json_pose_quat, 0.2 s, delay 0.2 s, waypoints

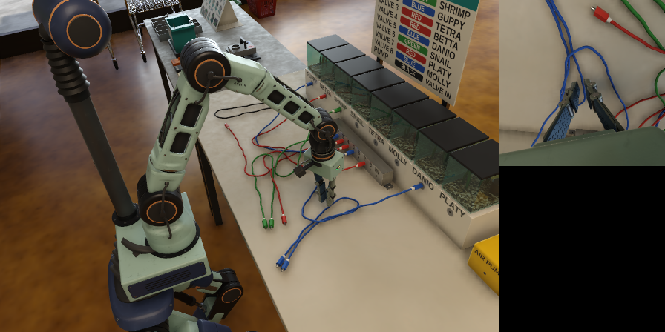R 493 6 55, 9 5 -99, -46 89 0, 15. Base. Camera 75 -794 929, 18 75 -63, 94 -32 -10
{"arm": {"position": [0.493, 0.006, 0.055], "rotation": [0.051, -0.234, 0.971, 0.013], "gripper": 0.015}, "base": [0.000, 0.000, 0.000]}

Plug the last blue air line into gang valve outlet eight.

{"arm": {"position": [0.492, 0.007, 0.052], "rotation": [0.050, -0.253, 0.966, 0.014]}}
